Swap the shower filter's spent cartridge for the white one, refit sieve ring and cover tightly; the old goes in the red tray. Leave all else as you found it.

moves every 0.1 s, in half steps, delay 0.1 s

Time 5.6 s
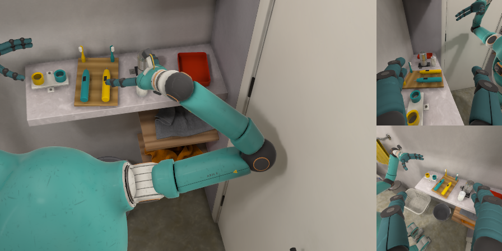C554 R476751482444549567577501564126t500425646i512574647m488574647e564768423 L385786523600507502502506400126t500575645i512426647m488426647e318836470

hold
B501503504
B502510512
B503518522
B504522528
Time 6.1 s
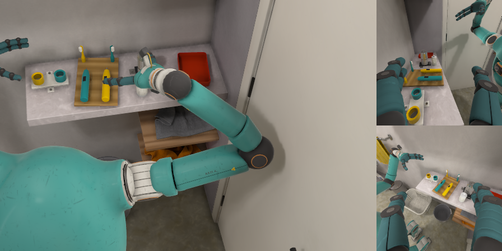C554 R472751484442549565575501566126t500425646i512574647m488574647e562768426 L380786522600507504504506400126t500575645i512426647m488426647e315836468

B504521526
B503515519
hold
hold
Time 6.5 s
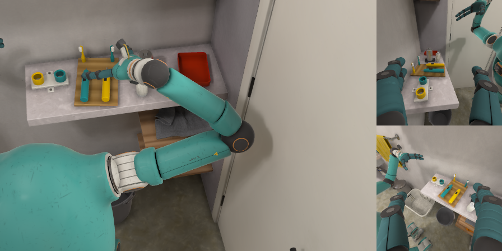C554 R457751489438549561571501571126t500425646i512574647m488574647e551768437 L362787521599507511511505401126t500575645i512426647m488426647e302836462

hold
hold
hold
hold
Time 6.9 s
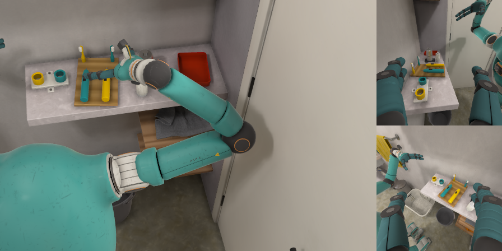C554 R458751488438549561571501570126t500425646i512574647m488574647e551768438 L364786521599507511511506401126t500575645i512426647m488426647e302836462

hold
hold
R500502500 L500502500
Re502500502 Le503498495
R500502502e502496502 L500502500e505492491
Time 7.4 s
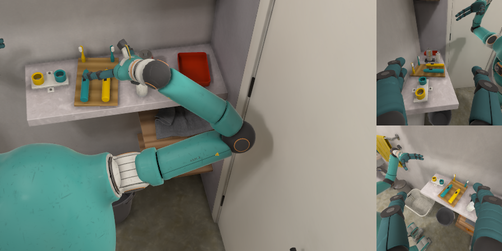C554 R458751488438549561571501570126t500425646i512574647m488574647e551768438 L364786521599507511511506401126t500575645i512426647m488426647e302836462

Re505496503 Le506488487
Re505496503 L500504502e507486483
Re506494501 Le509482480
Re506492499 L500504500e512478478
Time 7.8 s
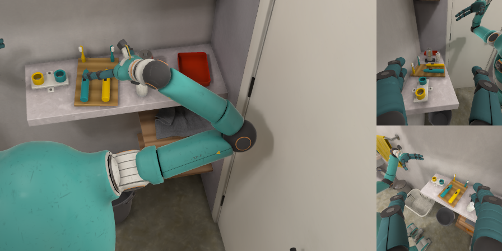C554 R458751489438549562571501570126t500425646i512574647m488574647e552767438 L364787521599507511511506401126t500575645i512426647m488426647e303834459

R500504502e506492497 Le514476475
R500502502e505490495 L498502500e514472475
Re505490491 Le512472476
R500500500e504488487 Le512472478
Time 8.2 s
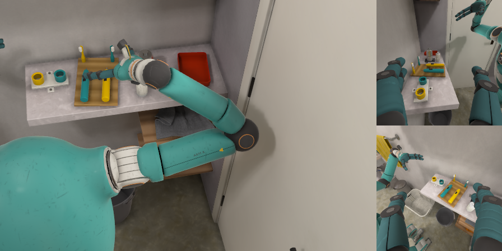C554 R458751489438549561571501571126t500425646i512574647m488574647e553765438 L364787521599507511511506401126t500575645i512426647m488426647e306829455

R500500500e503488485 L500502500e511474482
Re502488486 L500500500e509476484
R500500498e502492489 L500498500e508482488
R500498498e501494492 L500496500e505488493
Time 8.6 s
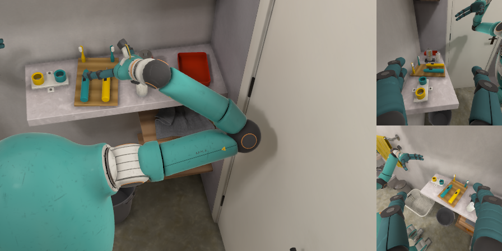C554 R458751489438549561571501571126t500425646i512574647m488574647e554763435 L364787521599507511510506401126t500575645i512426647m488426647e309823451

hold
hold
hold
hold
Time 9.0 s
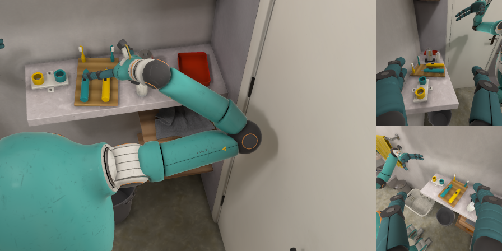C554 R458752488438549561571501570126t500425646i512574647m488574647e554762434 L364787521599507511510505401126t500575645i512426647m488426647e309821450

hold
R510512521496504499500t500504500i500496500m500496500
R519528541491508497500t500512500i500488500m500488500
R527544560487510498500
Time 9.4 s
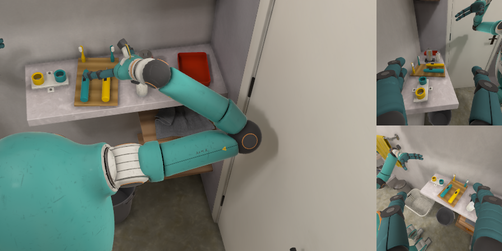C554 R459752490439550562572502570126t500426646i512573647m488573647e554762434 L364786521599507511510506401126t500575645i512426647m488426647e309821450

R531552572487512496500t500510499i500489499m500489499
R534554577485514497500t500507499i500490499m500490499
R534554579483516495500t500506500i500489500m500489500
R534554579481518495500t500506500i500488500m500488500e492472522 Le502500500
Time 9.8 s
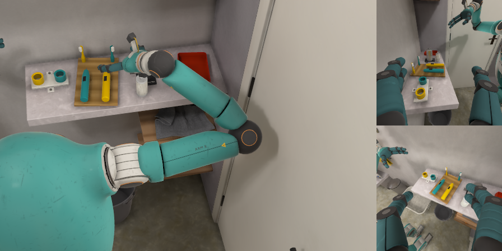C554 R465764505446558561577507563102t500439645i512558647m488558647e554761433 L364786521599507511510505401126t500575645i512426647m488426647e309821450

R535552581481520495500t500506500i500494500m500494500e488502545 L498500500
R530548578479522494500t500507500i500495500m500495500e478524571
R525544573474524492500t500508500i500497500m500497500
R517534564474526492500t500501500i500495500m500495500
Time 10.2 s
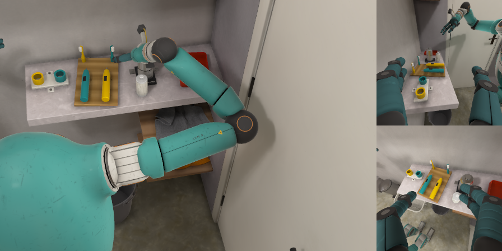C554 R473776522457569558586512550085t500446645i512549646m488549646e551760442 L364787521599507511510505401126t500575645i512426647m488426647e309821450

R514528554474526492500t500512500i500486499m500486499
R510520547474524492500t500503500i500499500m500499500
R507514541474524492500t500509500i500495500m500495500
R507514541474524492500t500498500i500507501m500507501
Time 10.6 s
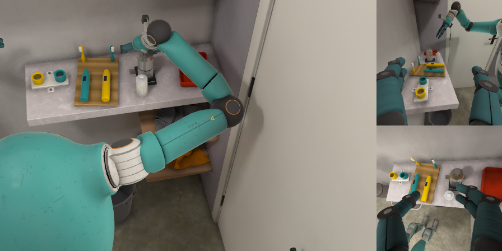C554 R476783534470582549594516530067t500455646i512539646m488539646e543764459 L364786521599507511510506401126t500575645i512426647m488426647e309821450

R505514542474524492500i500505500m500505500
R505514542474524492500
R505514542474524492500
R505514542474524492500
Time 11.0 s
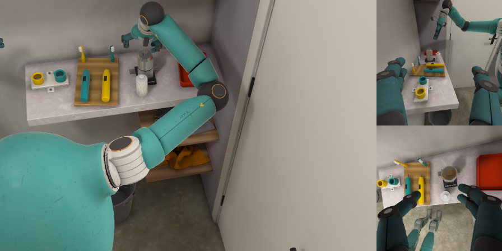C554 R478787543483592535598514510075t500454646i512545647m488545647e533763472 L364786521599507511510506401126t500575645i512426647m488426647e309821450

R505514542474524492500
R505516542474524492500
R505516542474524492500e432476542
R507516541474524492500e426466539
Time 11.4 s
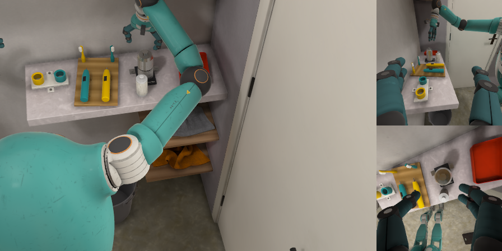C554 R479791552493598518599509490076t500453646i512546646m488546646e520761482 L364786521599507511510506401126t500575645i512426647m488426647e309821450

R507516539477522494500
R505530528485516495500
R502540514493516497500
R503526506498548498500
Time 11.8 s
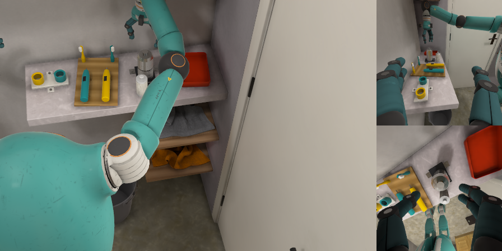C554 R480795559500600501597501474076t500453646i512546646m488546646e504756490 L363787521599507511510505401126t500575645i512426647m488426647e310821450

R502508502500588500500
R500500500500608500500
R500500500500610500500
R500500500500610500500
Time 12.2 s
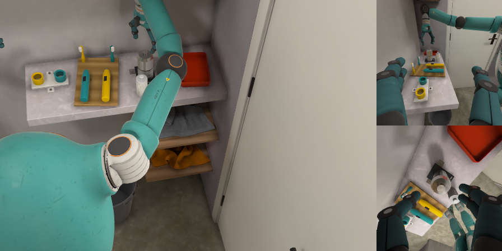C554 R481799559500600500569500427076t500453646i512546646m488546646e503758490 L364786521599507511510506401126t500575645i512426647m488426647e310821450

R500500500500612500500
R500500500500612500500
R500500500500612500500
R500500500500610500500
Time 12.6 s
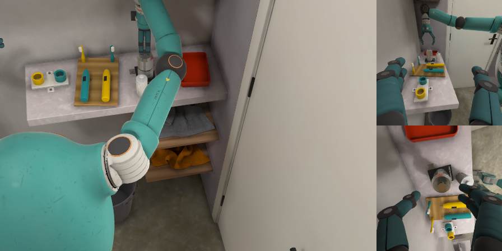C554 R481799560501600500492500400076t500453646i512546646m488546646e503758491 L364786521599507511510506401126t500575645i512426647m488426647e310821450

R500500500500610502500
R500500500500610502500
R500500500500604500500
R500500500498566500500
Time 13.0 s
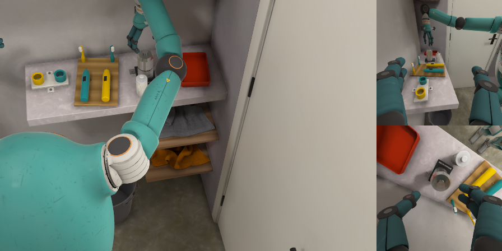C554 R481799559500600500422500438076t500453646i512546646m488546646e503759491 L364786521599507511510506401126t500575645i512426647m488426647e310821450

hold
hold
hold
R501518494
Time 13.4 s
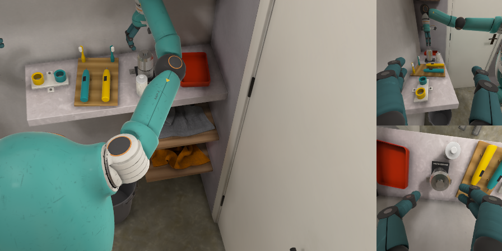C554 R481799559500600500407500463076t500453646i512546646m488546646e503759491 L364786521599507511510506401126t500575645i512426647m488426647e310821450

R500536490502500500500t500504500i500496500m500496500e525518494
R501544492
R501542496t500515499i500489500m500489500
R500544498t500503500i500497500m500497500
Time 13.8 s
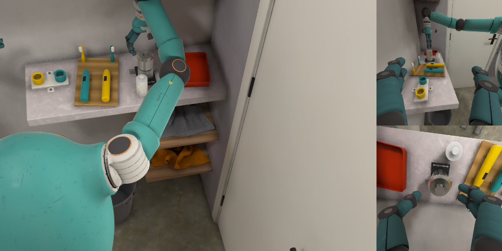C554 R481805558500600500407500463071t500456646i512544646m488544646e506762489 L364787521599507511510505401126t500575645i512426647m488426647e309821450

R500544500t500513498i500489499m500489499 L500500500
R500542500t500494500i500503500m500503500
R500536500i500503500m500503500
R500522500t500492501
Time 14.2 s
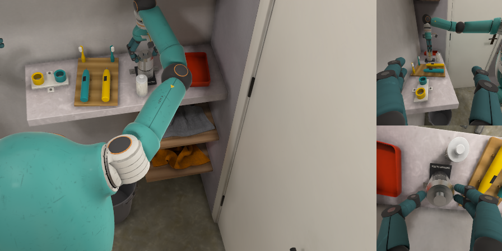C554 R481814558500600500407500463055t500464645i512536646m488536646e508767489 L364786521599507511510506401126t500575645i512426647m488426647e309821450

R500508500
Rt500499500
Rt500504500i500496500m500496500
Rt500512500i500488500m500488500
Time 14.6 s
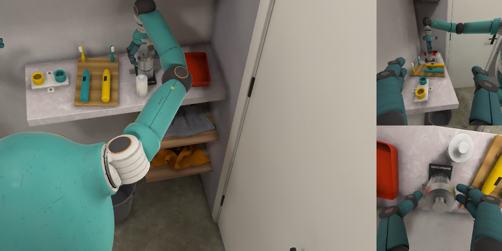C554 R481817558500600500407500463067t500457646i512541646m488541646e508769489 L364786521599507511510506401126t500575645i512426647m488426647e309821450

Rt500512500
Rt500501500i500499500m500499500
Rt500509498i500494499m500494499
Rt500523493i500484496m500484496
Rt500535487i500474493m500474493
Ri500474493m500474493
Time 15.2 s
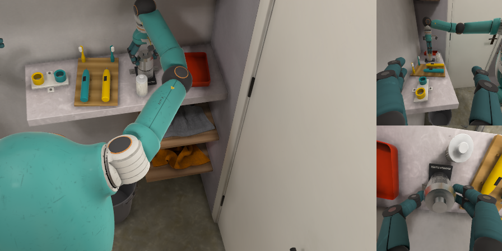C554 R481817558500600500407500463051t500466645i512533646m488534646e508769489 L364786521599507511510505401126t500575645i512426647m488426647e309821450

Rt500534487i500472492m500472492
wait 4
R500496500
hold
hold
R500496500500454498500
R500496500500408498500
R500496500500390500500
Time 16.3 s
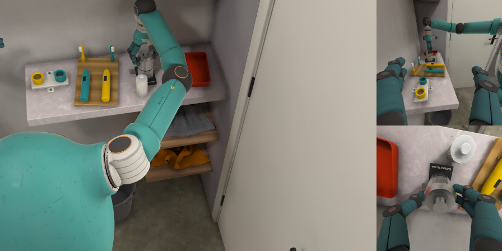C554 R481817558500600500413500451049t500467645i512533646m488533646e508768489 L364786521599507511510506401126t500575645i512426647m488426647e309821450

R500496498502388500500
R500496498502388500500
R500496498500388500500
R500496498500390500500
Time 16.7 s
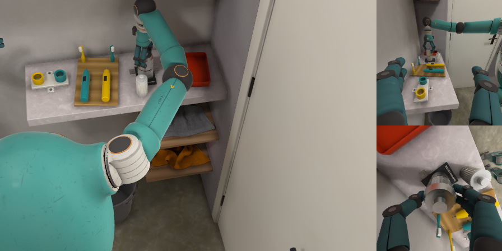C554 R481817558500600500476500403049t500466645i512533646m488533646e508767489 L364786521599507511510506401126t500575645i512426647m488426647e309821450

R500496498502388500500
R502496498502388500500
R502496498502388500500
R502496498502390500500
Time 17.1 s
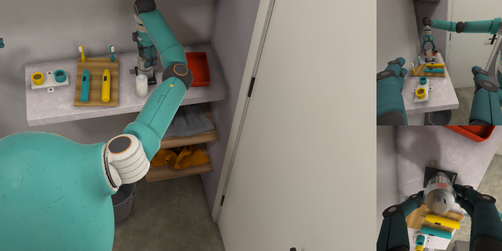C554 R481817558500600500556500417049t500466645i512533646m488533646e508766489 L364786521599507511510506401126t500575645i512426647m488426647e309821450

R502496498500390500500
R502496498500388500500
R502496498500388500500
R502496498502390502500
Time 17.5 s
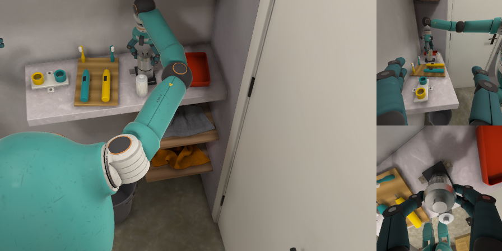C554 R481817558500600499599500485049t500466645i512533646m488533646e508765489 L364786521599507511510505401126t500575645i512426647m488426647e309821450

R502496498500390502500
R502496498500388500500
R502496500500388500500t500526492i500479495m500479495
R502496500500390500500t500509498i500493499m500493499
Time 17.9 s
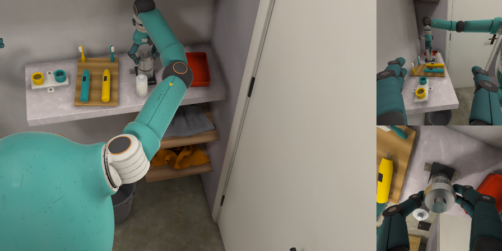C554 R481817558500600500578500563049t500466645i512533646m488533646e508764489 L364786521599507511510505401126t500575645i512426647m488426647e309821450

R502496500500398500500t500499500i500501500m500501500
R502498500500434500500t500498500i500502500m500502500
Rt500497500i500503500m500503500
R500498500500496500500t500497500i500504500m500504500
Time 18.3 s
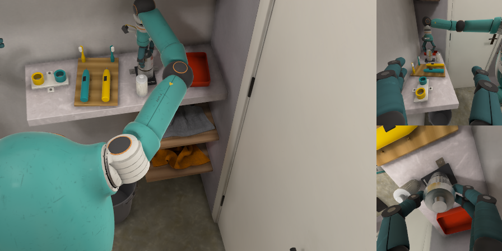C554 R481817558501600500520500598054t500464645i512534646m488534646e509764488 L364786521599507511510506401126t500575645i512426647m488426647e310821450

R500500500t500497500
R500502500498504500500m500503500
R500502498498542502500i500502500
R500500498500584500500
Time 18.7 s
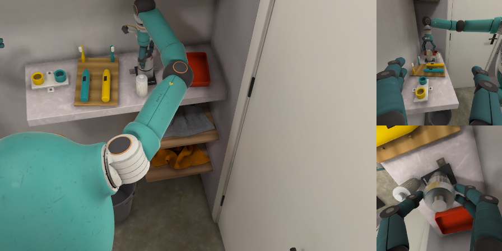C554 R481817558500600500519500598060t500461645i512538646m488538646e508764489 L364786521599507511510505401126t500575645i512426647m488426647e310821450

R500500500500606500500
R500500500500612500500
R500500500500612500500
R500498500500610500500
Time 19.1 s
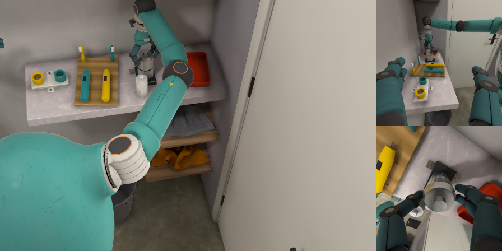C554 R481817557500600500579500561061t500460645i512539646m488539646e509764488 L364786521599507511510505401126t500575645i512426647m488426647e310821450

R500498500500610500500e500510500
R500500500500610500500
R500502500500610500500
R500498500500612500500
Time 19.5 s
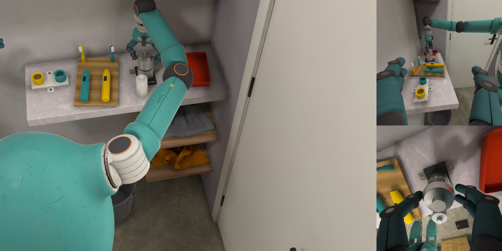C554 R481817557500600500599500483061t500460645i512539646m488539646e509766488 L364787521599507511510505401126t500575645i512426647m488426647e309821450

R500500500500612500500
R500500500500612500500
R500500500500612500500
R500500500500612500500
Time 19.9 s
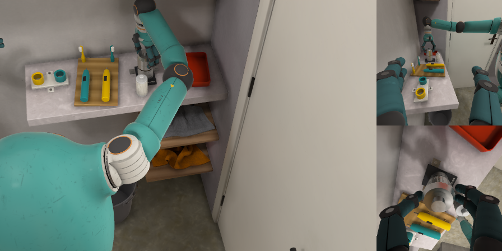C554 R481817557500600500554500416061t500460645i512539646m488539646e509766488 L364786521599507511510506401126t500575645i512426647m488426647e309821450

R500500500500610502500
R500500500500612502500
R500500500498612500500
R500498500498610500500
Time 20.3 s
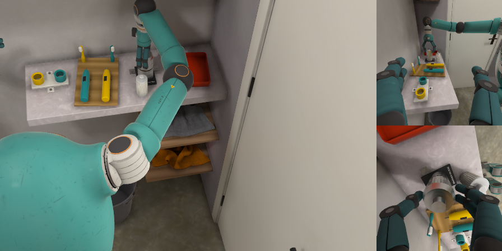C554 R481817558500600501474501403061t500460645i512539646m488539646e509767488 L364786521599507511510506401126t500575645i512426647m488426647e309821450

R500498500500610500500
R500500500500612500500
R500500500500612500500
R500500500500612500500
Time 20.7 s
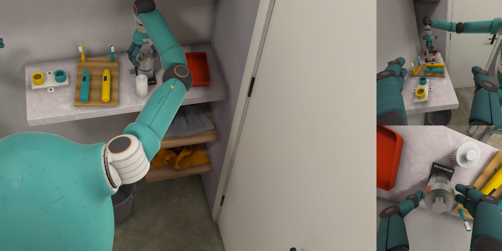C554 R481817557500600500411500454061t500460645i512539646m488539646e508768489 L364786521599507511510506401126t500575645i512426647m488426647e309821450

R500500500500610500500
R500500500500610500500e494512501
R500500500500612500500
R500500500498606502500t500503500i500497500m500497500
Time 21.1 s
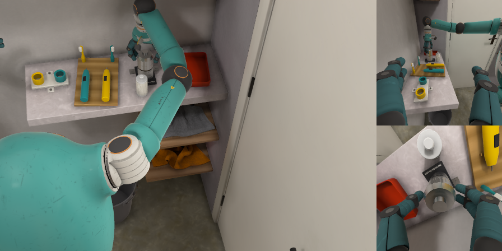C554 R481817558501600500406501534061t500460645i512539646m488539646e508769489 L364786521599507511510506401126t500575645i512426647m488426647e309821450

R500500500500574502500t500511500i500489500m500489500
R500500500500536500500t500508500i500494500m500494500
R500500500500508500500t500500501i500498500m500498500
R500500500500488500500t500509498i500494499m500493499
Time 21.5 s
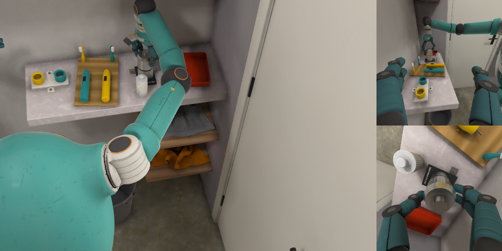C554 R481817557500600500438500578053t500465645i512534647m488535647e507770489 L364786521599507511510505401126t500575645i512426647m488426647e310821450

R500500500500450500500t500523493i500483496m500483496
R500500500500412500500t500535487i500474493m500473493
R500498500500394500500t500535487i500473492m500472492
R500498500502390500500i500473492m500472492
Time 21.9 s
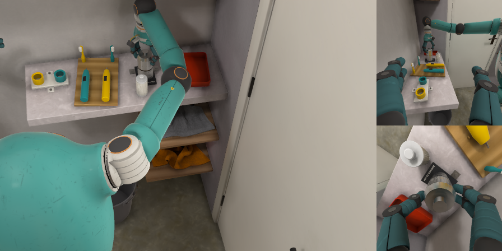C554 R481817557500600500415500553050t500466645i512533646m488534646e508769489 L364786521599507511510505401126t500575645i512426647m488426647e310821450

R498498500502388500500m500472492
R498498500500388498500
R498498500500388498500
R498498498500388500500
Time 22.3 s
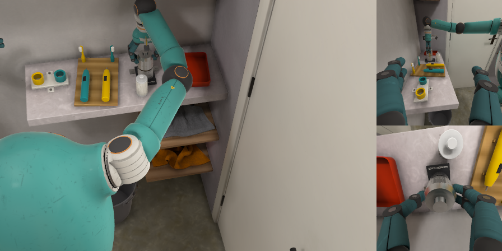C554 R481817558500600500404500473050t500466645i512533646m488534646e508768489 L364786521599507511510506401126t500575645i512426647m488426647e310821450

R500498498500388500500
R500498498500388500500
R500498498502388500500
R500498498502390500500
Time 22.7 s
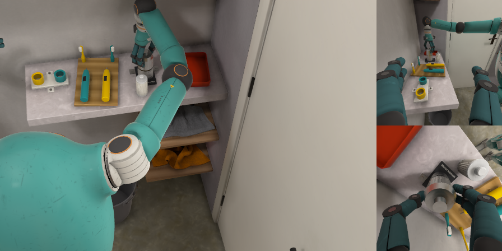C554 R481817558500600500455500411050t500466645i512533646m488533646e508767489 L364786521599507511510506401126t500575645i512426647m488426647e310821450

R500498498500390500500
R500498498500388498500
R499498496502388500500
R501498496502388500500
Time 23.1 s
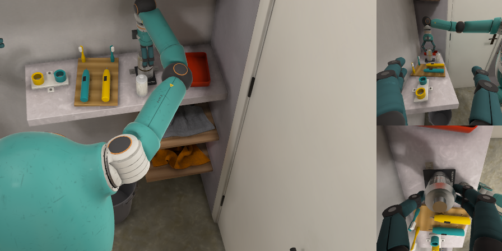C554 R481817558500600500535500406050t500466645i512533646m488533646e508766489 L364786521599507511510505401126t500575645i512426647m488426647e310821450

R502498498500390500500
R502498498500390500500
R502498498500388500500
R502498498502388500500
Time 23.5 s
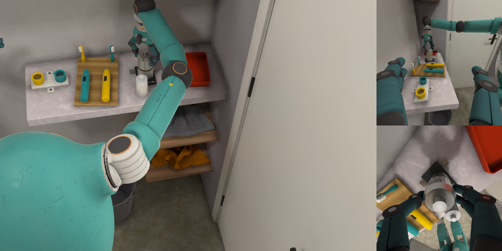C554 R481817558500600500593500463050t500466645i512533646m488533646e508765489 L364786521599507511510505401126t500575645i512426647m488426647e310821450

R502498498502390500500
R502498498500390500500
R502498500500388500500
R502498500500388500500t500528491i500478495m500478495
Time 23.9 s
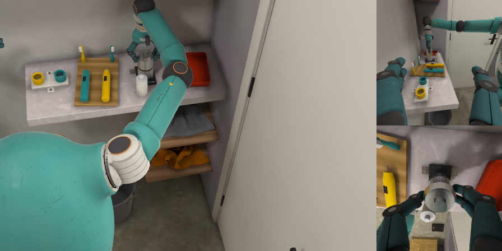C554 R481816558500600500590500543050t500466645i512533646m488533646e508764488 L364786521599507511510506401126t500575645i512426647m488426647e310821450

R502498500500388500500t500511498i500492499m500491499
R502498500500394500500t500499500i500501500m500501500
R502500500500430500500t500498500i500502500m500502500
R502500500500472500500t500497500i500503500m500503500
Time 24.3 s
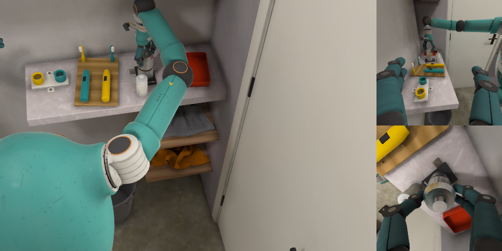C554 R481816558500600500530500595052t500465645i512534646m488534647e509764488 L364786521599507511510506401126t500575645i512426647m488426647e310821450

Rt500497500i500504500m500504500
Rt500497500
Rm500502500
Rm500501500
Ri500501500
